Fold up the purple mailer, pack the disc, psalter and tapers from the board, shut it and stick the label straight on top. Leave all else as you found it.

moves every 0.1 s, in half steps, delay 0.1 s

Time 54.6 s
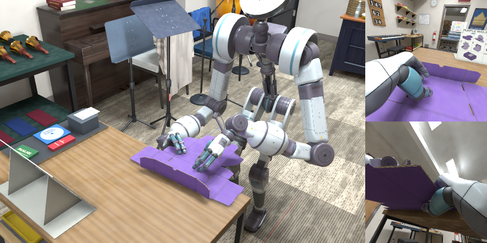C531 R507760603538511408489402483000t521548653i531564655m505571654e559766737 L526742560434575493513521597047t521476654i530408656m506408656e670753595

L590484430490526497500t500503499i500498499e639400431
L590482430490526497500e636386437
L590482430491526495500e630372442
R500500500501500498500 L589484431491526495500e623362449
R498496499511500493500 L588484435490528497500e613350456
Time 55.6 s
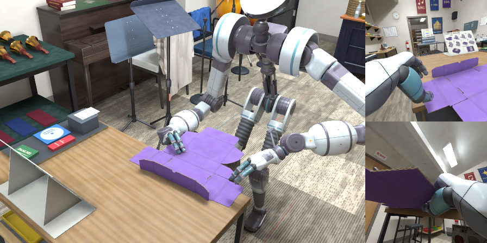C531 R506757602542524413476410463000t521548653i531564654m505571654e554764745 L565737535441581508560537571058t521481653i530403655m506403655e725692569

R491484492531498479500 L520514517487534494500
R492486491529498480500 L519514518488532495500
R494488492526498485500t506526489i498484492m501490496 L516510516490528497500
R494492495520500488500 L512510510493520496500
R495494496516500490500 L509508511495516496500
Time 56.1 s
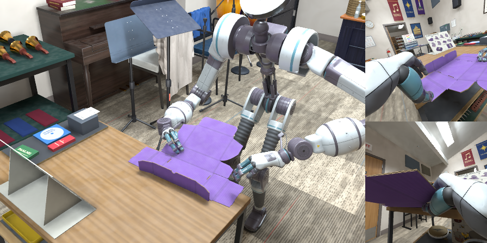C531 R504754601549537421464426443000t520548653i529563654m506572654e536757757 L570739539448584513578541548058t521481653i530403655m506403655e727674563

R497496495515500492500t508526489i501485493 L508508512497516497500e493470486
R495494493515500492500 L506504508496516499500e493468486
R494496495516500493500 L506508508495514496500
R494496495516498493500 L506504508495512496500
R495498496515498492500 L507506511496514499500e500490497
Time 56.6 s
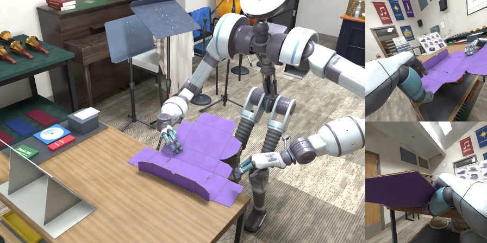C531 R503753600552542426459436435000t520547653i529563654m506572654e523750762 L572741541452586516584541535058t521481653i530403655m506403655e725666560

R497496495515500492500 L506504508496514499500e498496499
R497496495515500492500 L505506507494514498500e500504500
R495494493518498491500 L507508511493518496500e502514504
R493492489524496486500 L511510515490524497500e506518508
R489490485531496482500 L516510518488532495500
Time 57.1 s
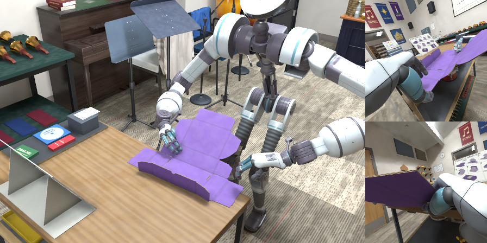C531 R502751598556547432455448427000t521547653i530563654m506572654e507741764 L574742543455588517589541521058t521481653i530403655m506403655e725666560

R487492487534498481500e346368481 L517514520487534494500
R486492486534498481500e373378471 L516510518487534494500
R485492487534498481500e405402464 L519512518487534494500
R483492486535498480500e437436463 L520512520487534494500
R484496484537496481500 L519514521487534494500
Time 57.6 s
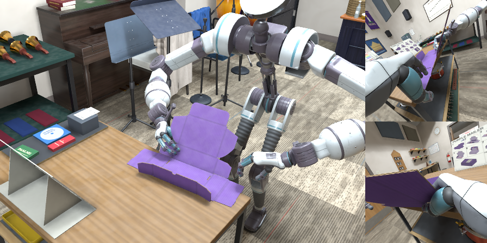C531 R500749595566553447451478416000t521548653i530563654m506572654e475714759 L580746548465592517592537488058t521481653i530403655m506403655e725669560

R484496482537496481500 L519512521487534494500
R483496483535498483500 L517514520487534494500
R484498482535498483500 L516514518488532493500
R485500480535496483500 L513510513490526494500
R487502481533496483500 L508506509493516496500
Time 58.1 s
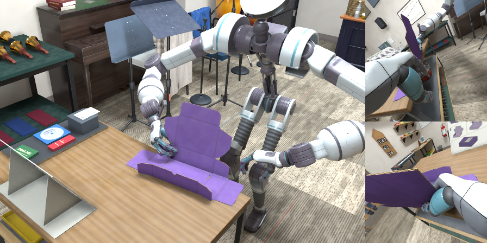C531 R496748591577554465452512413000t521547653i530563654m506572654e467708749 L585749554474595514586530458058t521481653i530403655m506403655e723671559

R489502485526498488500 L502502504497508497500
R493502489519498493500 L500500500
hold
hold
hold
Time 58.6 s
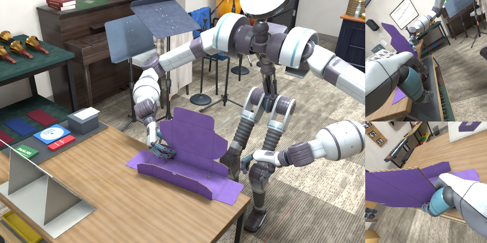C531 R495748589582552475455530416000t521547653i530563654m506571654e464708740 L585750555476596513583528452058t521481653i530403655m506403655e722672558

R500508500
R500514500
R500518500
R500522500503500500500
Rt502526490i499484493m500492497
R502522501
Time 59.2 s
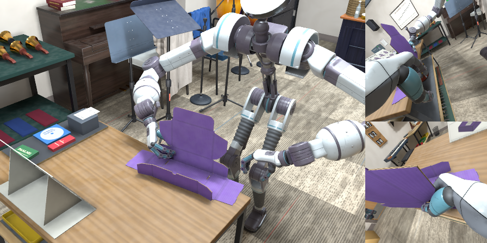C531 R494748589582552475455530416000t523547653i530563654m506570654e465708740 L586750555476596513583528452058t521481653i530403655m506403655e722672558

hold
hold
hold
Le502512504
R503520503 Le504520508
L497502500e504526511
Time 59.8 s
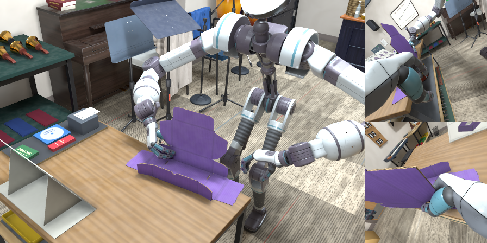C531 R494748589582552475455530416000t522546653i529562653m506569654e465708740 L586750555476596513583528452058t521481653i530403655m506403655e722673558

Le504524511
Le504526511
Le505526512
Le503530513
Le501532514
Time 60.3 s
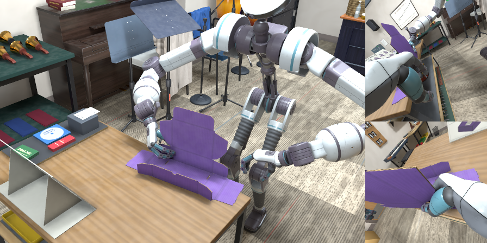C531 R494748589582552474455530416000t522546653i529562653m506569654e465708740 L586750555476596513583528452058t521481653i530403655m506403655e723679561

Le501534514
Le500536516
Le500540518
L496502499e499542520
Le496546520
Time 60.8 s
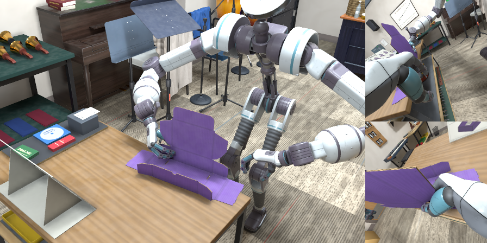C531 R494748589582552474455530416000t522546653i529562653m506569654e465708740 L586749555476596513583528452058t521481653i530403655m506403655e724688566

Le496548523
Le494550523
hold
hold
hold
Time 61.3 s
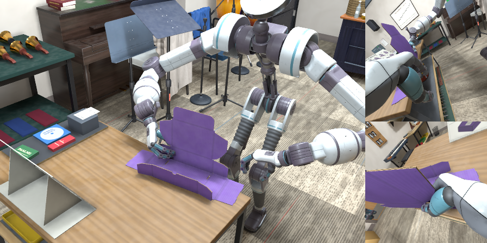C531 R494748589582552474455530416000t522546653i529562653m506569654e464709740 L586750555476596513583528452058t521481653i530403655m506403655e723700571

hold
L464500512
L433500524500498500500
L410502529
L412502521500498500500
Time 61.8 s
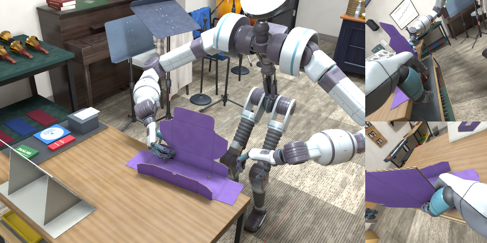C531 R494748589582552474455530416000t522546653i529562653m506570654e465709740 L579750557476596513584528453058t521481653i530403655m506403655e718704570

L428500489
L445500454498498496500
L446502437493500486500
L436502439489500475500
L422500456490500471500
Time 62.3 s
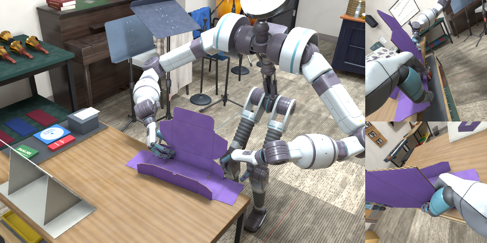C531 R494748589581552475455530416000t522546653i529562653m506569654e464708740 L562750553480597511585523453058t521481653i530403655m506403655e699714563

L413500476496500471500
L411502501502500478500
L415500520509498486500
L431502542512498492500
L449500554511500493500
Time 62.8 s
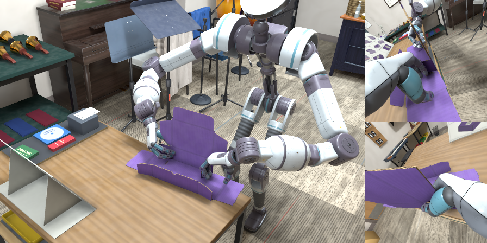C531 R494748589582552475455530416000t522546653i529562653m506569654e464708740 L542750549500599511588505452058t521481653i530403655m506403655e669718554

L471502554509500495500
L485502542508500496500i500499500
L495502522
L496500505499500502500
L496490483489500507500
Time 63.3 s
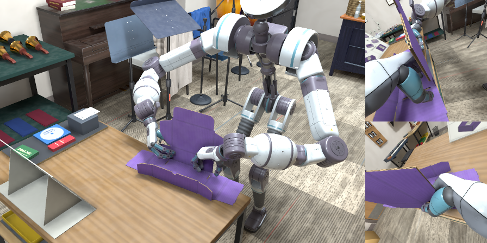C531 R494748589582552475455530416000t522546653i529562653m506569654e464708740 L535750560504598519588505453058t521481653i530404654m506403655e661721555

L498476465480500512500i500499500
L503458443477494512500
L508448428481486510500
L513440417491480505500e526460478
L518440410498474499500e519458477
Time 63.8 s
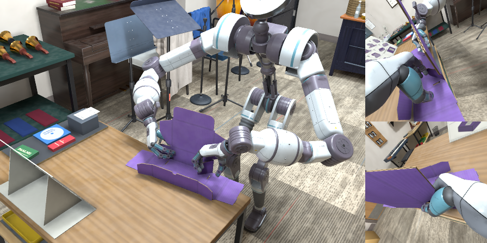C531 R494748589582552475455530416000t522546653i529562653m506569654e464708740 L535742549496600504590506456058t521481653i530403654m506403655e665717552

L510456404508472494500
L500480401516472487500
L490496400523474482500
L487506406523476482500
L488542430515486479500
